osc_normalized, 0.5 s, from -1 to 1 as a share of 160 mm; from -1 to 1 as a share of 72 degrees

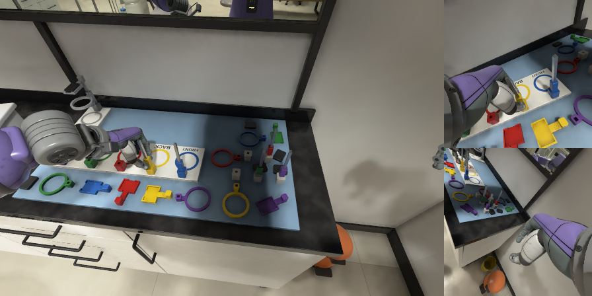R 346 -372 203, 0 0 -100, 84 54 0, 17, tips 15 24 124, 15 69 125, 7 43 74, -10 40 66. L 412 238 72, 0 -25 -97, -100 1 0, 6, tips 15 -31 124, 16 -60 125, 7 -44 63, -10 -43 56. Base. Head 6 49. Camera 106 8 497, 65 7 -75, 10 -99 0

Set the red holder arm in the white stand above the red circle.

[0.000, 0.000, 0.000, 0.000, 0.000, 0.000, 0.65, 0.000, 0.000, 0.000, 0.000, 0.000, 0.000, 0.000, 0.000, 0.000, 0.000, 0.000, 0.000, -0.003, 0.077, 0.326, 0.000, 0.000, 0.000, 0.67, -0.001, 0.034, 0.000, -0.001, -0.055, 0.001, 0.001, 0.002, 0.060, 0.000, 0.012, 0.051, 0.000, 0.000, 0.000, 0.000, 0.000]
